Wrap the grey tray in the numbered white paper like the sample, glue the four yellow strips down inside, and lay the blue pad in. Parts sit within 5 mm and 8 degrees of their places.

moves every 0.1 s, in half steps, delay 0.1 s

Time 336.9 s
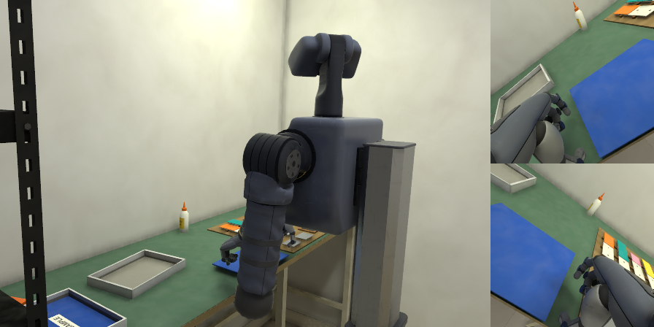C509 R541637615494600492418500557039t515510616i515585617m506544574r490540566l479539560e628541619 L500637559506600507580500440040t515490615i515415616m506456574r490460567l478461559e510614463

R499500498
hold
R500502500
R497510499 L500508500
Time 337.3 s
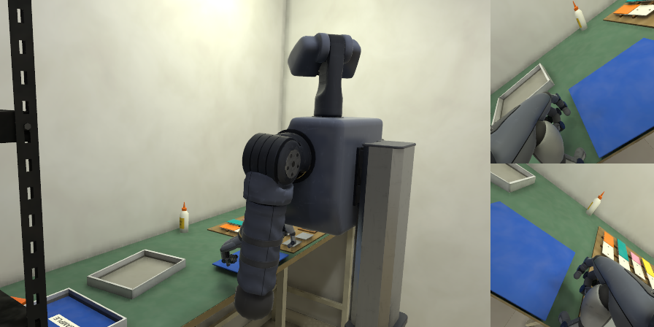C509 R541637615494600492418500557039t515510616i515585617m506544574r490540566l479539560e628542619 L500637558506600508580500440040t515490615i515415616m506456574r490460567l478461559e511614463

R497520497 L500520500
R499532498 L500532500
R502538499 L500536500
R498524494 L503524503
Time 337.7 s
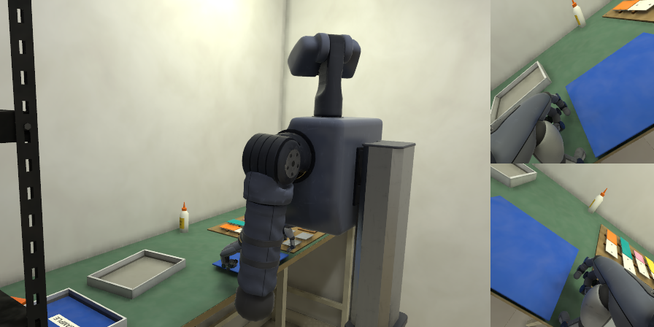C509 R541642615494600492418500557039t515510616i515585617m506544574r490540566l479539560e626545620 L500642559506600508580500440040t515490615i515415616m506456574r490460567l478461559e511614461

R495508491 L505508509
R492500490 L508500510
R492498488 L508500510
L504500507
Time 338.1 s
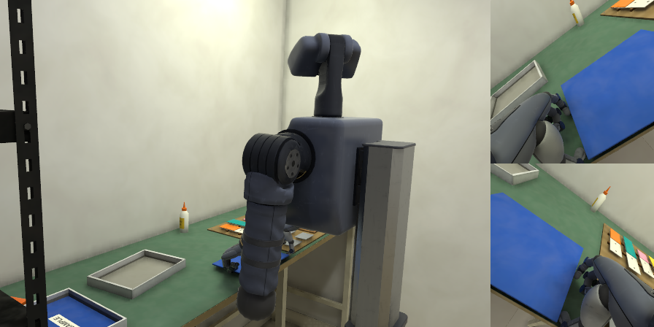C509 R539645613494600492418500557039t515510616i515585617m506544574r490540566l479539560e624548620 L501644560506600508580500440040t515490615i515415616m506456574r490460567l478461559e512614462

R496500495
hold
Li501501500
Li502501500
Ri501499500 Lt502501501
R497496497t502499500 L503496501
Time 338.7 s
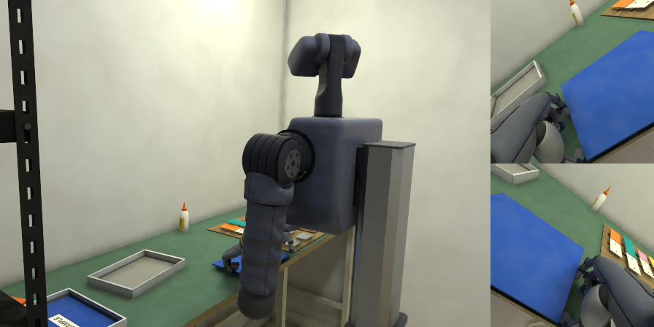C509 R539645613494600492418500557039t514510616i514585616m506544574r490540566l479539560e624548620 L501644561506600508580500440039t514490615i514416616m506456574r490460567l478461559e512614463

R494476494 L500478500
R482456491497498499500 L491456497t502500500
R454448484497498497500t503500499 L463448489499498498500
R423450478497496497500i502500500 L434450480498498494500i502500500e458496501
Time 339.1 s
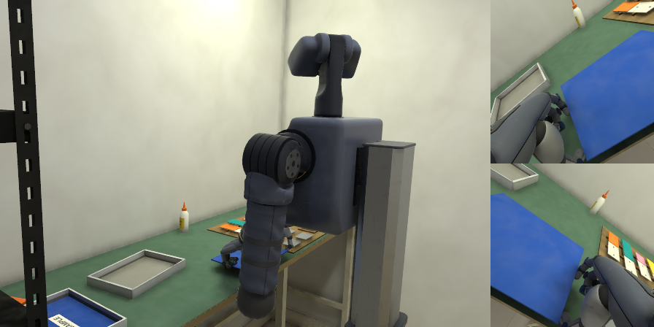C509 R537639612495600492418501557040t514509616i514584616m506544574r490540566l479539560e625546620 L499638560506600507580499440040t515491616i515416616m506456574r490460567l478461559e512614463

R404460471496494495500 L419462472497498492500e430490492
R397472469496494493500 L412472471497496492500e406482483
R396480468496494493500 L410482471496496493500e415480480
R396486468496494493500 L410488471496496495500e440482480
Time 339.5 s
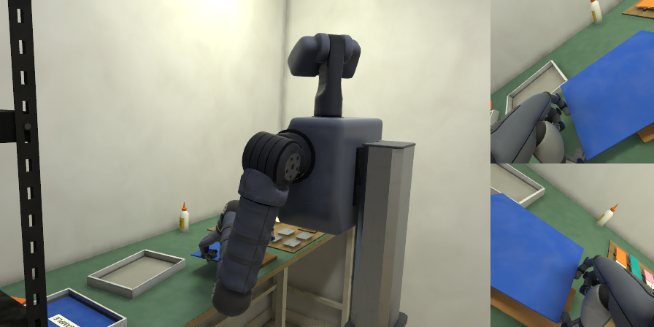C509 R517631607500599489416506555040t514509615i515584616m506544574r490540566l479539560e613553624 L481631554511599505582494443040t515491616i515416616m506456574r490460567l478461559e498612462

R398492467496494495500t503500501 L412492471498496494500t502500499e453484480
R396494468496494495500i501500500e391532503 L413494468497496492500
R394494466496494495500 L411494469497496492500
R394494466496494495500 L410496471496498495500
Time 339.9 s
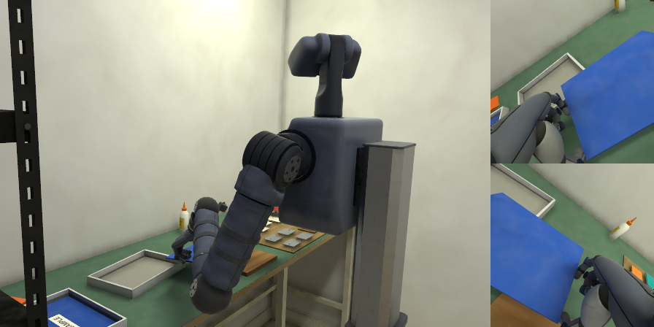C509 R495630602505599486415511551040t515509615i515584616m506544574r490540566l479539560e591562626 L461630547516599503584488447040t515490615i515415616m506456574r490460567l478461559e486608457

R396496468496494495500t503500500 L410496471496498495500
R396494468496494495500 L412496471498496494500t502501501
R396494468496494495500 L410494471498496494500
R396496468496494495500e395498464 L410494471497496492500
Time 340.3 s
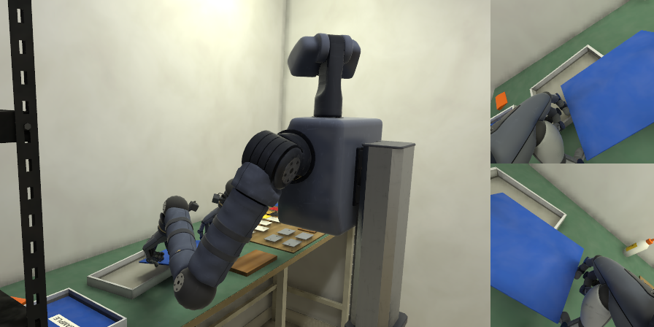C509 R471629595511598483414518547040t515509616i515584616m506544574r490540566l479539560e562567620 L439630539520598500585482450040t515491615i515416616m506456574r490460567l478461559e476603454

R396496468496494495500 L410494471497496492500
R396494468496494495500 L412496471496496495500t502500500
R405496469496496495500 L420496474497498497500i501501501
R416496471497496497500 L429496478499498496500
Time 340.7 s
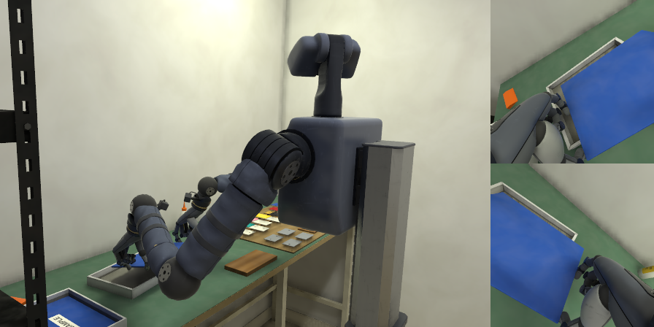C509 R452629591516597481413523544040t515509616i515584616m506544574r490540566l479539560e545566613 L422629533525597498586477454040t515491616i515416616m506456574r490460567l478461559e469599454

R435500477497496499500 L446500484499498496500
R454502484 L465502491
R477502489498498501500 L484502497500500500500
Ri501501500 Li501501499
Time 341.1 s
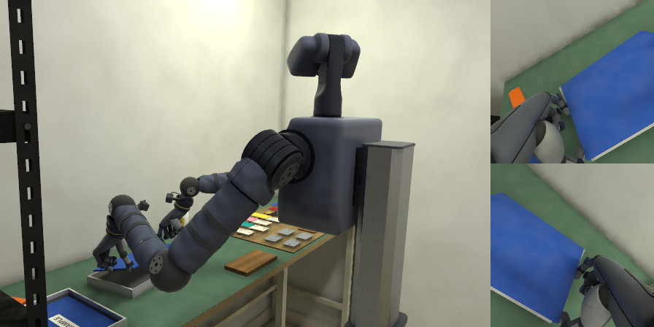C509 R440630587519596480413526542040t515509616i515584616m506544574r490540566l479539560e532565603 L411630529527596497586474455040t515491615i515416617m506456574r490460567l478461559e464595455

hold
R498498494
Rt503500499i501500500
hold
R496504493 L501502504
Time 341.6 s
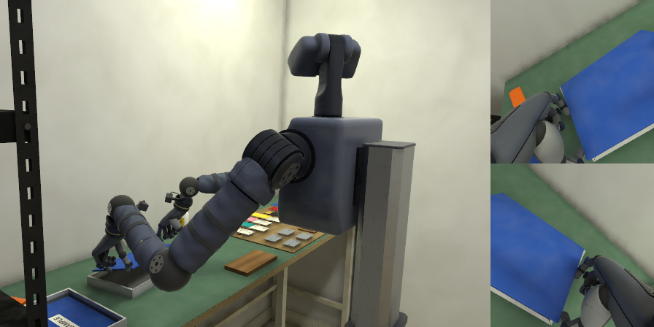C509 R440630587519596480413526542040t515509615i515585616m506544574r490540566l479539560e531565602 L411630529527596497586474455040t515491615i515416616m506456574r490460567l478461559e464594455

R496510493 L501508504
R497520492t503500501 L501518504i501500500
R500526494500502500500 L503526503500500500500
R499524496502508499500 L503524503500492500500
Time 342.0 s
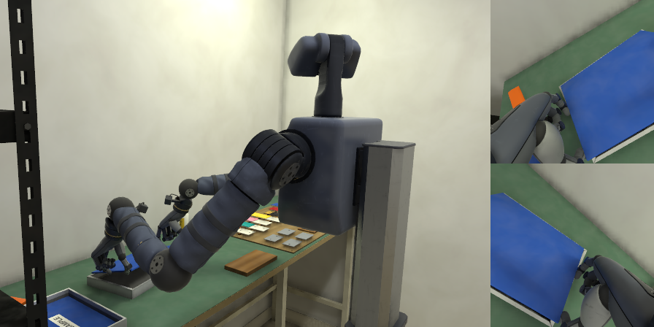C509 R439633587519596480413526542040t515509615i515585616m506544574r490540566l479539560e531567600 L410633529527596497586474456040t515491615i515416616m506456574r490460567l478461559e465595455

R500516500504516499500t503499503i501502504 L502518499499484503500t502501502i501498503
R501506504506524498500 L499508496495476504500t502501503i500497504
R500500506506526500500t503499502i499501502e492494496 L496500495493474504500t503501503i499498503
R501506504507522502500t504499501 L497506497496478506500t503502502
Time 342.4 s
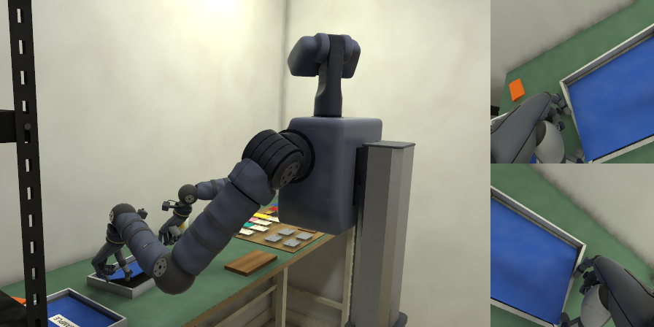C509 R440636588517597480420525554042t514508618i516586620m506544574r490540566l479539560e530567599 L410636528526597498591475468042t514491618i516413620m506456574r490460567l478461559e466596457

R501516502505516503500 L497516499500486506500t504502501i500501499
R499522498504508505500t504500500 L500522500502492506500i500501499
R499520496504502505500 L503520501502496506500
L503510501501500504500
